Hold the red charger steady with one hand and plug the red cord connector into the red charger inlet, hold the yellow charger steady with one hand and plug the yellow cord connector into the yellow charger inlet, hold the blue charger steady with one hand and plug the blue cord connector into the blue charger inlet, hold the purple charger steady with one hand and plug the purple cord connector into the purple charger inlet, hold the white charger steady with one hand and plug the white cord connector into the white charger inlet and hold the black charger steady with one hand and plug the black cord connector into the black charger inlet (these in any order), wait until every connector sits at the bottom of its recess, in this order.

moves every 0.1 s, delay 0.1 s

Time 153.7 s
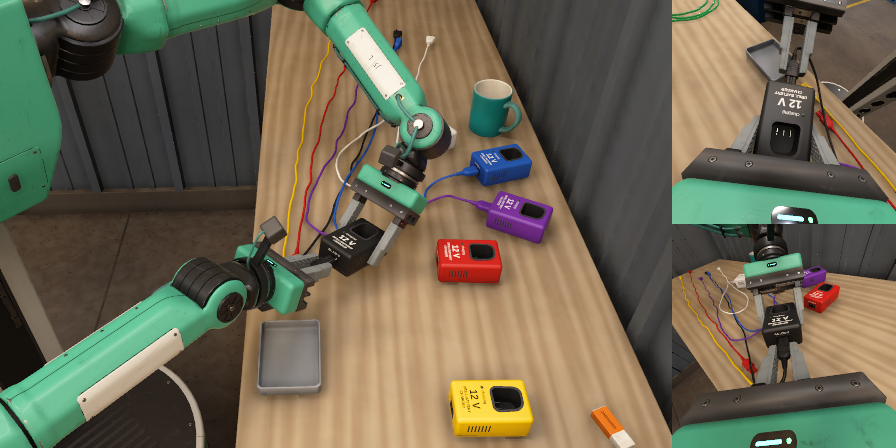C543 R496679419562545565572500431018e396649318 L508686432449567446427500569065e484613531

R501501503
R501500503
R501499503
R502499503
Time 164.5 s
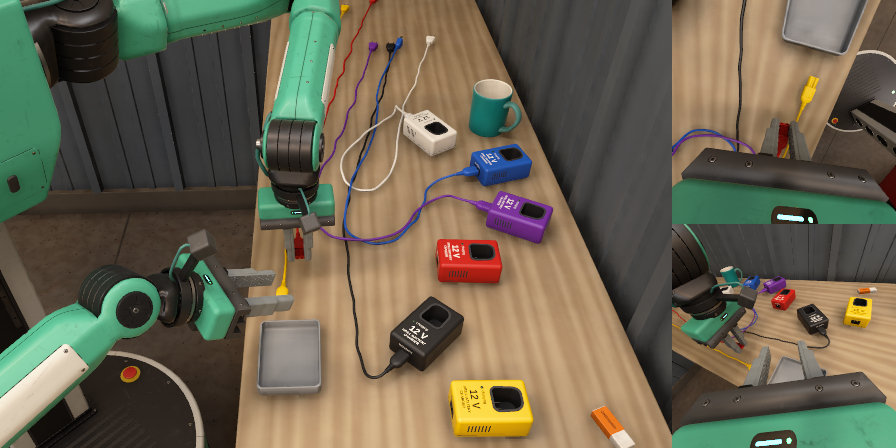C543 R483664393576545547553500415040e377653302 L487690433500600502401500485015e491614522

L506495494501482500500
L506496494501481500500
L506496494502481501500
L506496494502482501500
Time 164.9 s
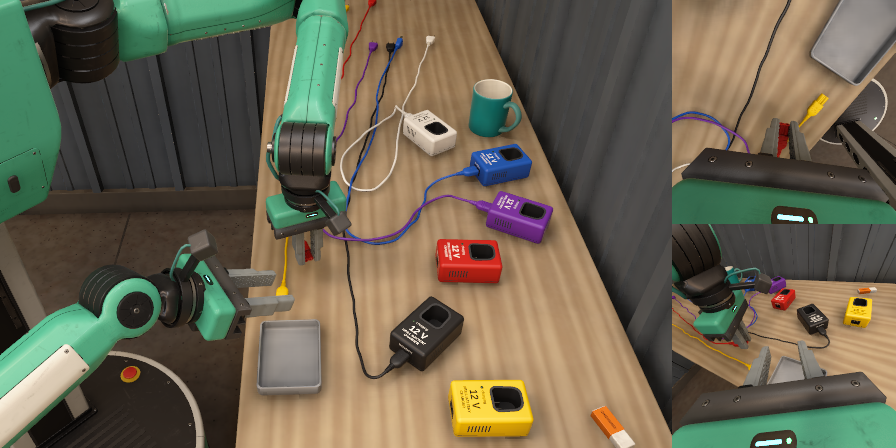C543 R483664393576545547553500415040e377653302 L490688431498600504410500457015e493615519

L507496494502482500500
L507496494501481501500e505499491
L506496493501481501500e505499492
L506496493501481501500e505499491
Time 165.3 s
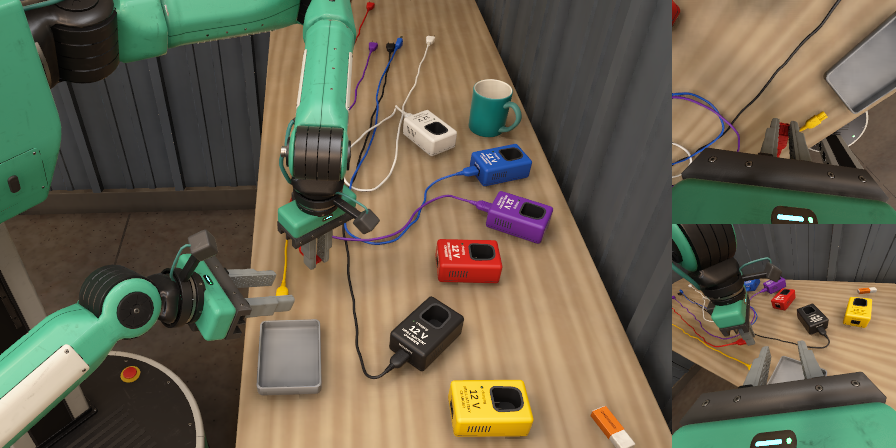C543 R483664393576545547553500415040e377653302 L494687428495600505426500433015e495615516

L505497494501482501500e504501493
L506496494501482501500
L506496494501481501500
L507496494501481501500
